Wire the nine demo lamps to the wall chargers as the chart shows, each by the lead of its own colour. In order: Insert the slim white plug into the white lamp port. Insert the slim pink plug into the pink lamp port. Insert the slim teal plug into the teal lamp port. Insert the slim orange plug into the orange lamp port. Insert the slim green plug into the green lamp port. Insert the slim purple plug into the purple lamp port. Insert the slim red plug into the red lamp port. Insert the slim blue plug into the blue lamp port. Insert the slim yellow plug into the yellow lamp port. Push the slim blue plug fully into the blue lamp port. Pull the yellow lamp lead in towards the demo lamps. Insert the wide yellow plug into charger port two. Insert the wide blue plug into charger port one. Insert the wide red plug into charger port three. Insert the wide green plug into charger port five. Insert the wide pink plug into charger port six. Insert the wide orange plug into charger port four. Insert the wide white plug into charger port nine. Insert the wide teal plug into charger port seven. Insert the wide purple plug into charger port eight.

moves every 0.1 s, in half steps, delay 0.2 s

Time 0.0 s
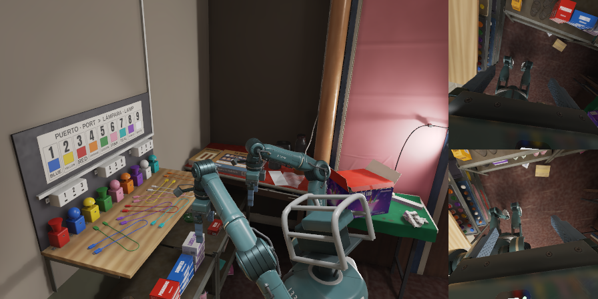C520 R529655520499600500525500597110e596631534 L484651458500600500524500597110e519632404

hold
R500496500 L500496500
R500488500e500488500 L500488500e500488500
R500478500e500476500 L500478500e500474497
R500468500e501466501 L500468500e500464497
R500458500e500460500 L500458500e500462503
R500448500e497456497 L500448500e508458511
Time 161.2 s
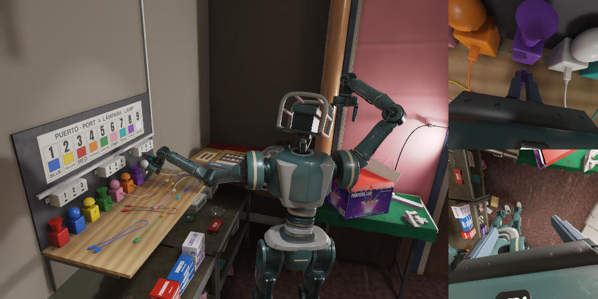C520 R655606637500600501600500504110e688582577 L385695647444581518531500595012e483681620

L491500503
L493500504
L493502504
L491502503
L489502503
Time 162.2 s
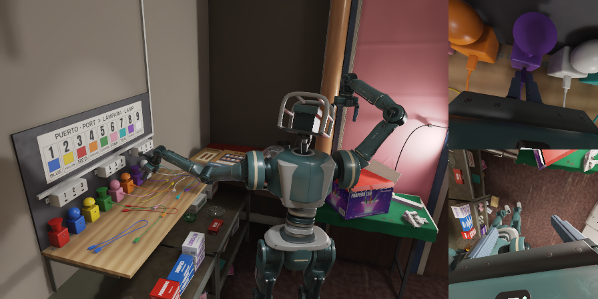C520 R656606636500600501600500504110e688582576 L381695648446583517531500595012e478676619

hold
L494502500
L511502495
L524502493
L528500495
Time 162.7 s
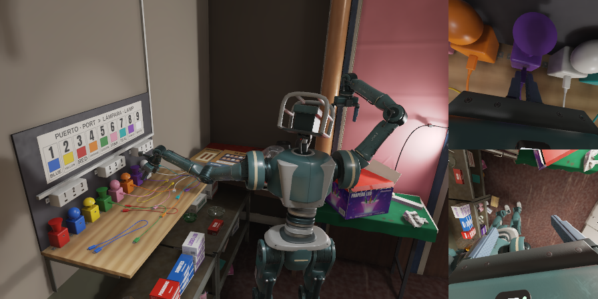C520 R656606636500600501600500504110e688582576 L381695648446582518530500595012e479677619

L518498496499502501500
hold
hold
hold
hold
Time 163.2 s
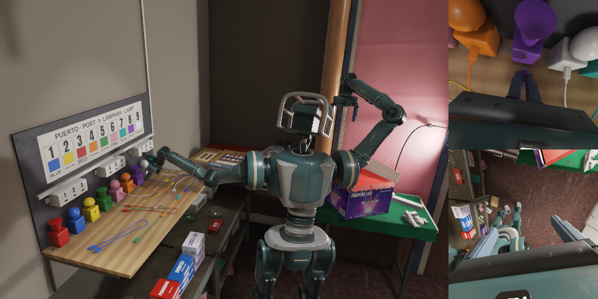C520 R655606637500600501600500504110e688582577 L386695647444581518532500595012e484682620

hold
hold
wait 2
L497494500
L496488499501498499500
hold
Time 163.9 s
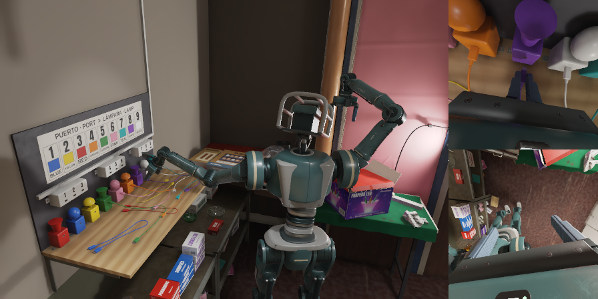C520 R655606637500600501600500504110e688582577 L386695647444581518531500595012e484682620

hold
hold
hold
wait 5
L489494503
L479492504
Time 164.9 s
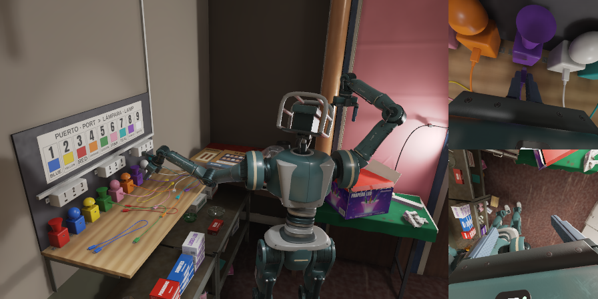C520 R655606637500600501600500504110e688582577 L385694647444581518531500595012e483681620

L482494501
L489498503
L491502503
L493502501
L490500501501500501500
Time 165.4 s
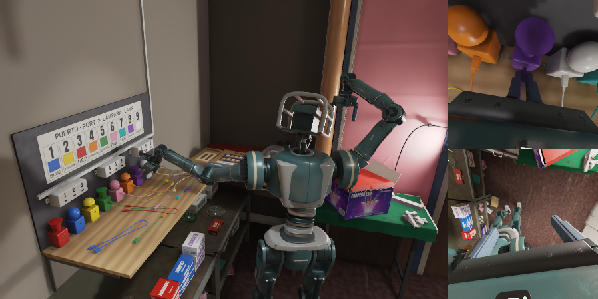C520 R655606637500600501600500504110e688582577 L382693648445581518531500595012e480677620

L487502504
L484502504
L483502505
L481504507
L480504508
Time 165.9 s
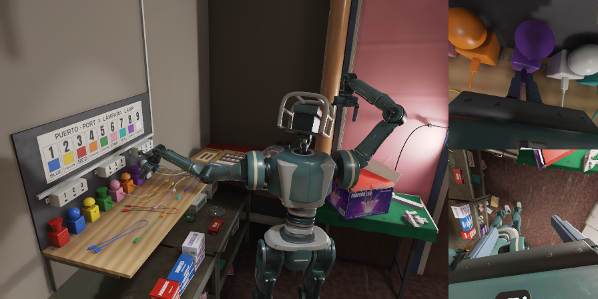C520 R656606636500600501600500504110e688582576 L380693648445582518531499595012e478676619

hold
hold
hold
L494502503
L503500500
L504500499
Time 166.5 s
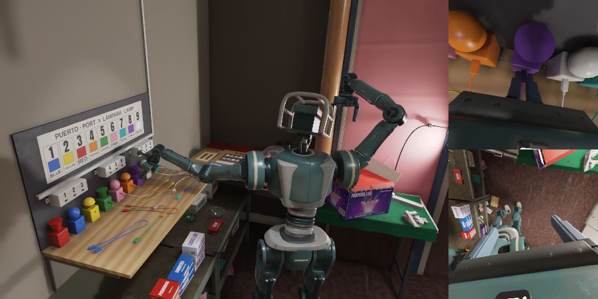C520 R656606636500600501600500504110e688582576 L380693648446582518530500595012e477674619

hold
hold
L503498500
L503498500499500499518
hold
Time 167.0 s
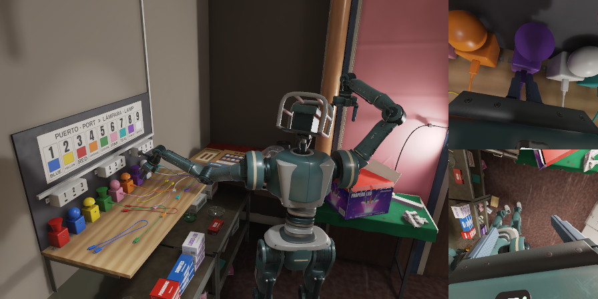C520 R655606637500600501600500504110e688582577 L380693648444581519531499595012e478677619

hold
hold
hold
hold
hold
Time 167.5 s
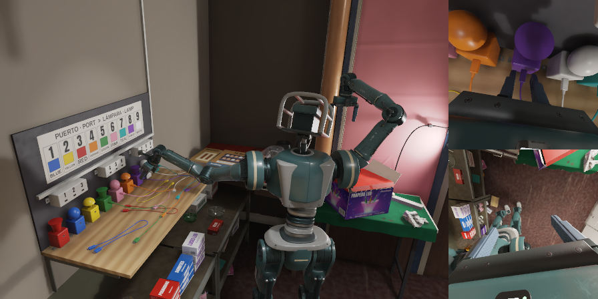C520 R655606637500600501600500504110e688582577 L380693648444581518531500595030e478676619

L513484496
L527466491
L543462487e528512520
L553470483
L565482479
L573492475
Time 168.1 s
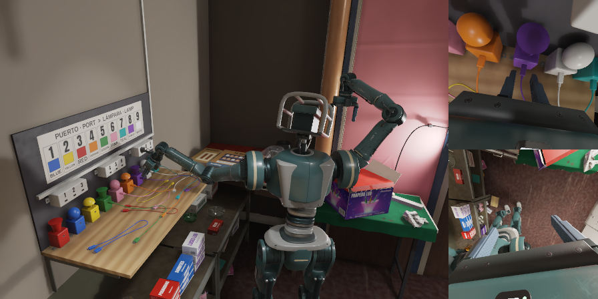C520 R655606637500600501600500504110e688582577 L385687646444581518531500595030e482678621

L566500476
L551502481
L530502491
L510502496
hold
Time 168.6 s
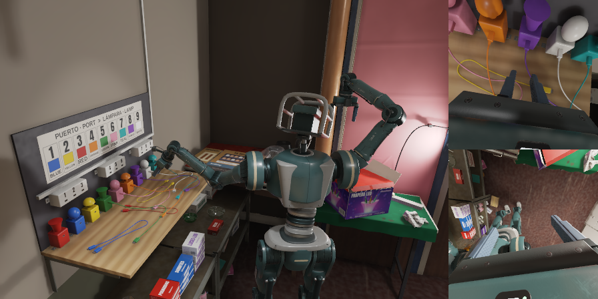C520 R655606637500600501600500504110e688583577 L402685641444581519531500595030e493687624

hold
hold
hold
B496501504
B485504515
B473508526
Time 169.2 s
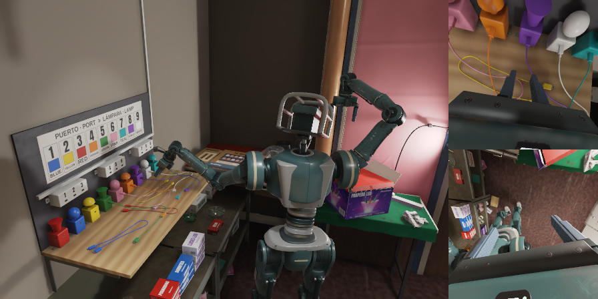C520 R655606637500600501600500504110e688583577 L404685640444581518531500595030e494687624

B469509529
B478506521
B489504511
B490508512
B483515523
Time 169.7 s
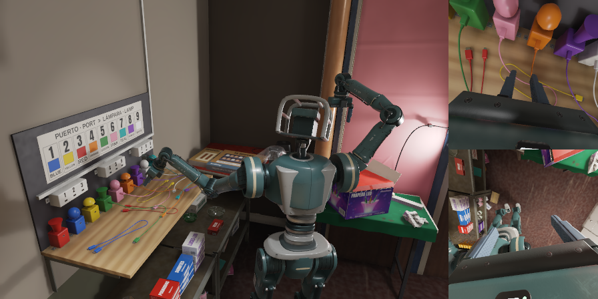C520 R645605628500600502599500512110e684583573 L394685612443581514523499597030e486687605

B476519531
B476518529
B484512518
B494506507
B498508506
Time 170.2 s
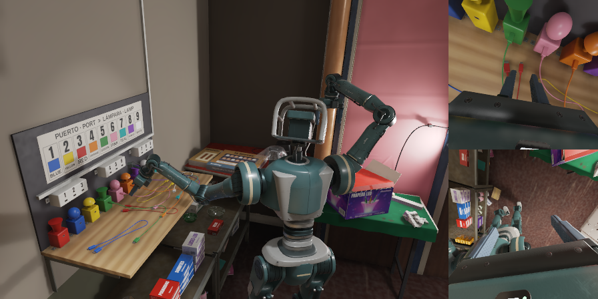C520 R631605622500600502598499520110e675583570 L382685585442581509514499599030e475687587

B495516513
B491524520
B490527522
B490527521
B491522518
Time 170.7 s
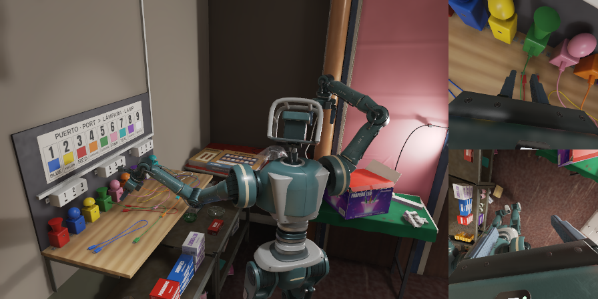C520 R620605621500600501597500525110e667583570 L374685571442581506510500600030e467687577

B494515512
hold
hold
L504498504
hold
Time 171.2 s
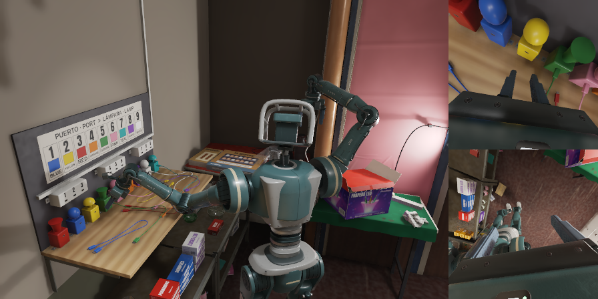C520 R608605618500600501596500529110e656583569 L364685557442581503505499600030e456687565

hold
hold
hold
L503500506
L512508527
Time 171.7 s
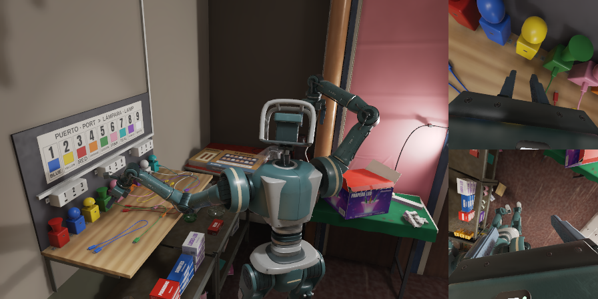C520 R609606618500600501596500529110e656583569 L365685558441581503505500600030e456687565

L523516553500498500500
L532522577
L536524590500498500500
L538524591499498499500
L535522583499498499500
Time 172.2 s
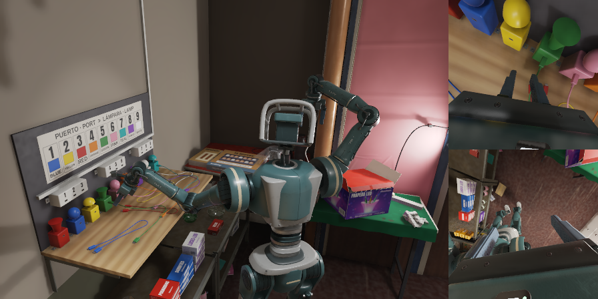C520 R609606618500600501596500529110e656583569 L370689570441581503504500600030e462689569

L527516563500498500500
L518512541
L508506520
L503502506
hold
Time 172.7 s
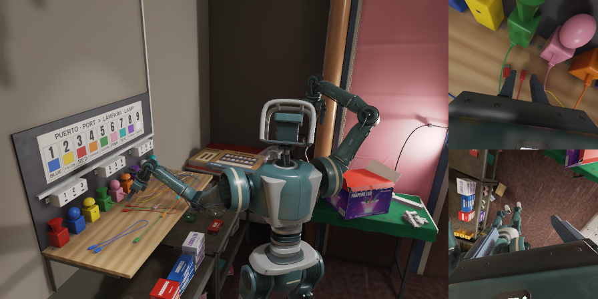C520 R609606618500600501596500529110e656583569 L377693588442581501503500600030e471691575

hold
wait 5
L493524501500502508500
L486548500500506514500
L487554501501506510500
L492540500501502504500
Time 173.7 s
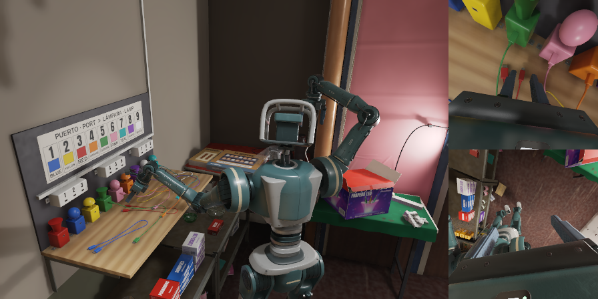C520 R609606618500600501596500529110e656583569 L377697588439579502504500600030e472692574

L497524500
hold
hold
L500500500500500500470
hold
hold
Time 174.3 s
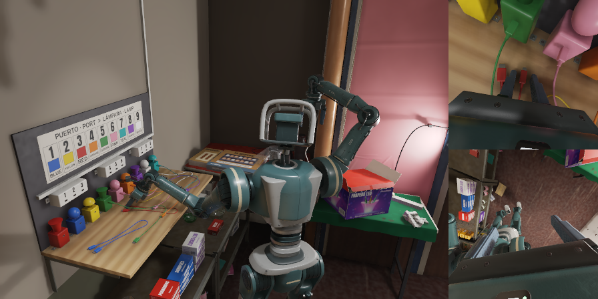C520 R609606618500600501596500529110e656583569 L375704588436577504506500600030e475698571

hold
hold
hold
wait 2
L500472500
L503440500
